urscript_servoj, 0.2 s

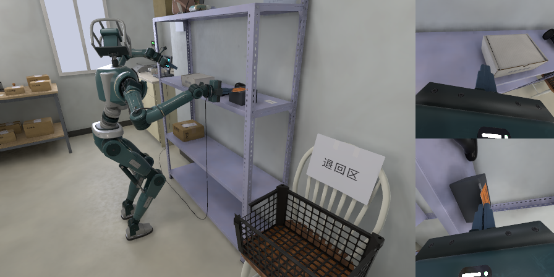R joints 144 113 -123 103 -92 29 -102, 480 -577 1097, 99 -1 -12, 12 1 99, 1. L joints 131 54 -105 126 -108 56 60, 487 126 1144, 78 -32 -54, -40 -92 -3, 0. Torso joints 335. Base. Camera -317 -1678 1406, 47 79 -40, 85 -52 -3
servoj([2.5152, 1.9717, -2.1498, 1.7962, -1.6118, 0.5090, -1.7885]) # right
rq_move(252) # right
servoj([2.2899, 0.9364, -1.8316, 2.1979, -1.8847, 0.9768, 1.0465]) # left
rq_move(255) # left
set_torso([0.335])
set_base([0.000, 0.000, 0.0000])

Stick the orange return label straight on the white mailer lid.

servoj([2.5148, 1.9712, -2.1523, 1.7943, -1.6102, 0.5106, -1.7914]) # right
rq_move(255) # right
servoj([2.2896, 0.9346, -1.8316, 2.1967, -1.8848, 0.9770, 1.0469]) # left
rq_move(254) # left
set_base([0.000, 0.000, 0.0002])
